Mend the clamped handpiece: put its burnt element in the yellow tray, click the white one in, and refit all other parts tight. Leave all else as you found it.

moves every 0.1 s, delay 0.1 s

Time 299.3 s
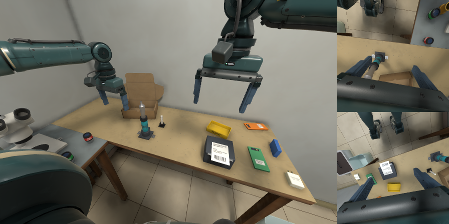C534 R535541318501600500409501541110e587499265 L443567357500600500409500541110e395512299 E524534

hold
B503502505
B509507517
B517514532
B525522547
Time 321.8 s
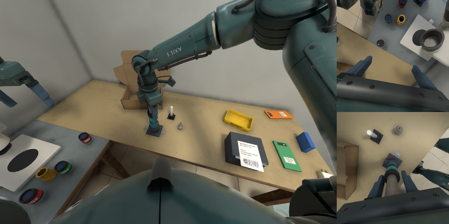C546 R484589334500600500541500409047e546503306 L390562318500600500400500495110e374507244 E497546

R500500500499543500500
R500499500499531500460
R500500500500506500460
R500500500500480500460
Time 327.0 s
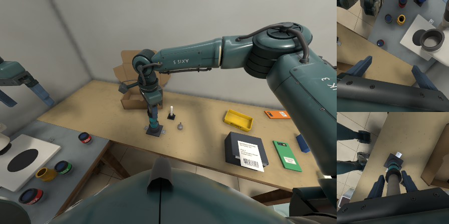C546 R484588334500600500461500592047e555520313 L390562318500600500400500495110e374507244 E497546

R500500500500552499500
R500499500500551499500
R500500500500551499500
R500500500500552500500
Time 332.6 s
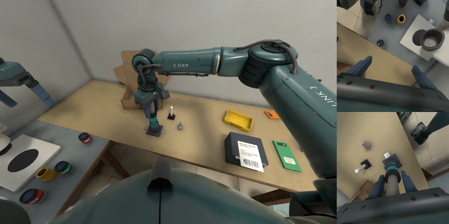C546 R484588334500600500443500418049e556528315 L390563318500600500400500495110e374507244 E497546

R500500500500530500500
R500500500500541500500
R500500500500549500500e499493499
R500500500500553500500
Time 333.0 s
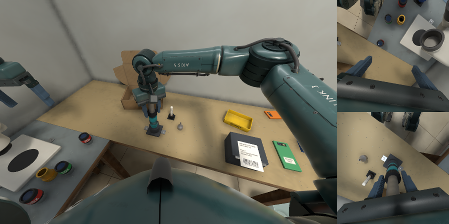C546 R484588334500600500410500457046e556527315 L390563318500600500400500495110e374507244 E497546

R500500500499553499500
R500500500499553499500
R500500500500553500500
R500500500500553500500e499491498
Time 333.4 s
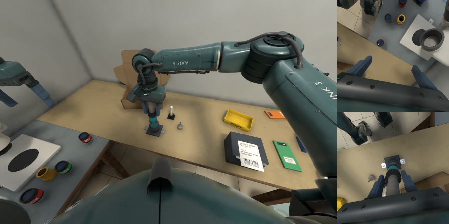C546 R484588334500600500406500535046e555524314 L390563318500600500400500495110e374507244 E497546

R500500500500553500500
R500500500500553499500
R500499500500553499500
R500500501500553500500
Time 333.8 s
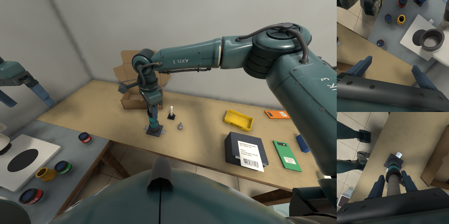C546 R484588334500600500460500591046e555521313 L390562318500600500400500495110e374507244 E497546

R500500500500552500500e498490497
R500500500499544500500
R500500500500532500460
R500500500500506500460
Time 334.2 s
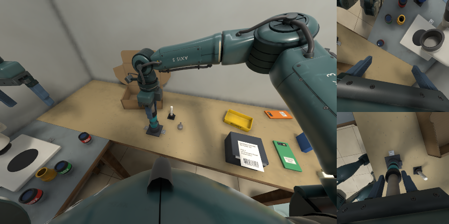C546 R484588334500600500528500596046e554517312 L390562318500600500400500495110e374507244 E497546

R500499499500480500460
R500499499500461500490
R500499499500450500490
R500499499500446501490
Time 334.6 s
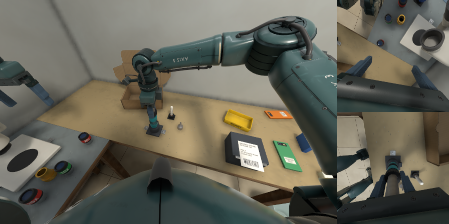C546 R484588334500600500495500600039e554518312 L390562318500600500400500495110e374507244 E497546

R500499498500445501500
R500499498500445501500e503504501
R500499498500446501500
R500499498500445501500
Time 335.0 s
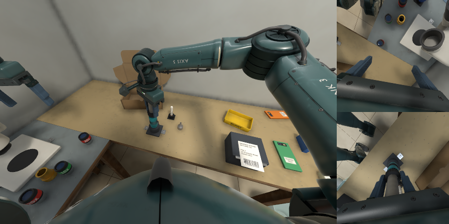C546 R484588334500600500425500566039e555522313 L390562318500600500400500495110e374507244 E497546

R500499498500445501500
R500499498500445501500
R500499497500445502500
R501499497499446502500
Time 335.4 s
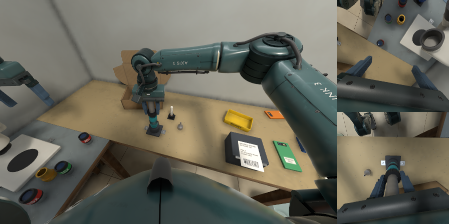C546 R483588334501600500400501492039e555524314 L390562318500600500400500495110e374507244 E497546

R501499497499447501500
R501499497499454501500
R501499498499463501500
R501498498499473501500
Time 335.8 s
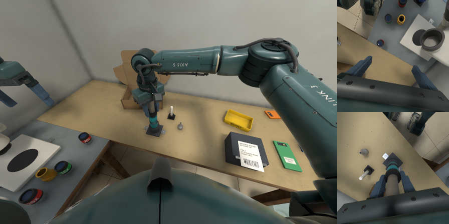C546 R483588334501600501429501429039e556527314 L390562318500600500400500495110e374507244 E497546

R501498498499481501500e501498500
R502497498498489501500
hold
hold
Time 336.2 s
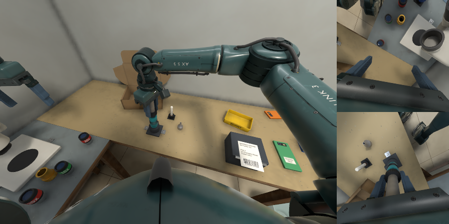C546 R484587334500600500448500415039e556527314 L390562318500600500400500495110e374507244 E497546

R500501499
R500500499500500499510
R500498499500504500506
R500494500500509500500
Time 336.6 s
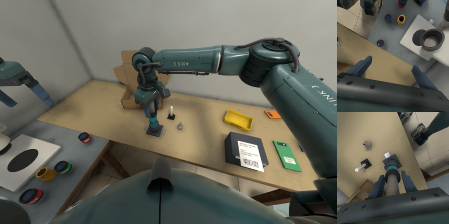C546 R484587334500600499447500415049e556527314 L390562318500600500400500495110e374507244 E497546

R500493501500512500500
R499492500500513500500
R499492500500513500500
R500493500501512500500
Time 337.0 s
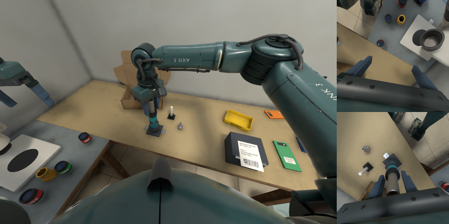C546 R483584333500600499433499426045e556525314 L390562318500600500400500495110e374507244 E497546

hold
R500499500500502500500
hold
R500500500500500500460
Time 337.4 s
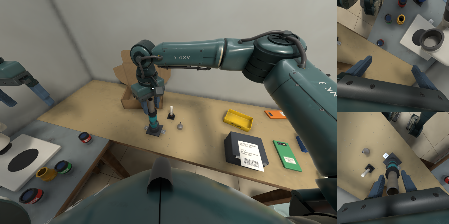C546 R483582334500600500427500432045e556524314 L390562318500600500400500495110e374507244 E497546

R500500500500500500460
R500500500500500500460
R500500500500500500466
hold
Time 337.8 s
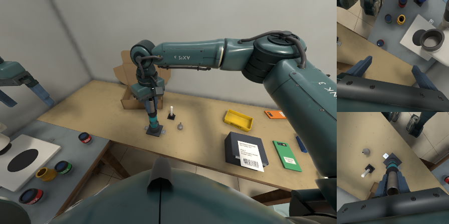C546 R483582334500600500427500432023e556524314 L390562318500600500400500495110e374507244 E497546

hold
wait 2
R500490500
R500480500
R500469500
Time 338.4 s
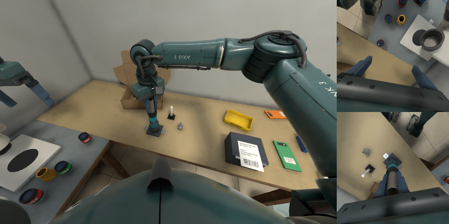C546 R483581334500600500427500432023e556523314 L390562318500600500400500495110e374507244 E497546

R500463501
R500460501
R503462499
R512468494500502500500
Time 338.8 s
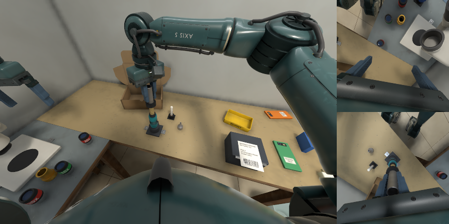C546 R484566334500600500427500432023e556517312 L390562318500600500400500495110e374507244 E497546

R524478489500503500500
R536496484499503500500e538495496
R542513480499503500500e546502495
R540528480499503499500
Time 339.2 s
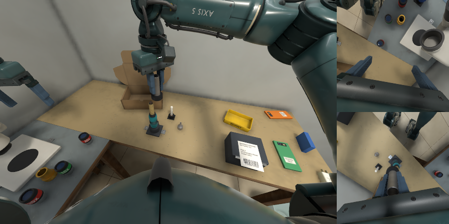C546 R493557329499600500424500435023e566512310 L390562318500600500400500495110e374507244 E497546

R534538483500503499500
R522547489500503500500
R510552495499503500500
R503555498499503500500e502524505
